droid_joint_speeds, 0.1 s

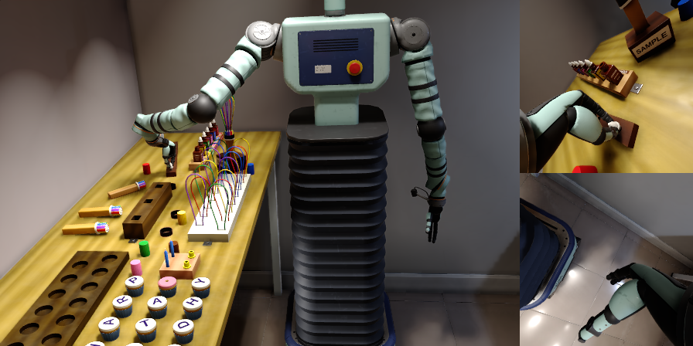R joints -11 13 0 45 34 -51 17, 55 -335 555, -67 24 -70, 64 -27 -71, 81, tips 13 -10 103, 18 89 104, 3 90 105. L joints -44 36 41 81 120 -80 -64, 44 603 861, 1 0 -100, -94 33 -1, 1, tips 13 -28 104, 13 -48 105, 6 -36 60. Torso joints 370. Base. Camera -1852 30 1588, 92 12 -37, 10 -99 -6

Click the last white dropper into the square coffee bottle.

[0.00, 0.00, 0.00, 0.00, 0.00, 0.00, 0.00, 0.00, 0.000, 0.000, 0.000, 0.000, 0.000, 0.000, 0.000, 0.000, 0.000, -0.31, 0.11, 0.13, 0.46, 0.14, 0.00, 0.35, 1.00, 0.000, 0.000, 0.000, 0.001, 0.010, -0.001, 0.000, -0.001, -0.017, 0.000, 0.000, 0.000, 0.00]
